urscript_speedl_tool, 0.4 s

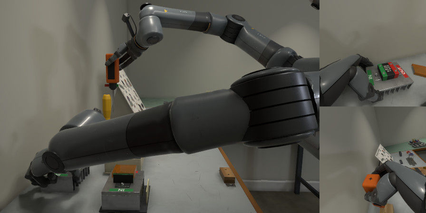R -182 1 1089, -79 60 9, 10 -1 99, 36, tips 17 17 124, 26 69 125, 6 69 125, -15 70 122. L -243 281 667, 1 82 58, 100 0 -2, 69, tips 16 -3 124, 27 -90 125, 6 -88 125, -14 -43 57. Base. Camera 1160, 0 15 99, 100 -1 0

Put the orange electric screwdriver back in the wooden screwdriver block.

speedl(in_tool([-0.037, 0.009, 0.048, -0.05, 0.03, 0.04]), a=5) # right
rq_move(200) # right
set_thumb([0.000, 0.000, 0.000]) # right
set_index([0.000, 0.000, 0.000]) # right
set_middle([0.000, 0.000, 0.000]) # right
set_ring([0.000, 0.000, 0.000]) # right
speedl(in_tool([0.000, 0.000, 0.000, 0.00, 0.00, 0.00]), a=5) # left
rq_move(111) # left
set_thumb([0.000, 0.000, 0.000]) # left
set_index([0.000, 0.000, 0.000]) # left
set_middle([0.000, 0.000, 0.000]) # left
set_ring([0.000, 0.000, 0.000]) # left
set_base([0.000, 0.000, 0.000])
